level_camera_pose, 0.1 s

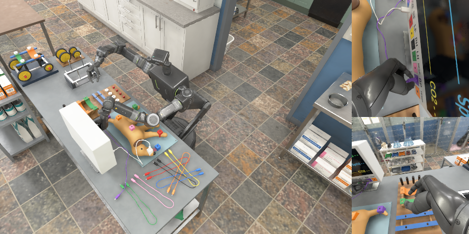R -539 1203 1344, 23 75 -63, -94 1 -34, 9, tips 15 29 124, 15 64 125, 6 44 74, -10 40 66, -22 39 60. L -495 1309 983, -85 51 -12, -50 -70 51, 0, tips 12 -38 123, 15 -60 126, 7 -45 62, -10 -43 56, -22 -42 51. Base. Camera 1446, 3 76 65, 100 -5 0
R365801586523575437406501466009t500500500i500500500m500500500r500500500l500500500 L376827496415551488450430551000t500500500i500500500m500500500r500500500l500500500 B500500500

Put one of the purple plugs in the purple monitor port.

R361807581514576437402503481010 L382822497415551490452431554001t500501500i500499500
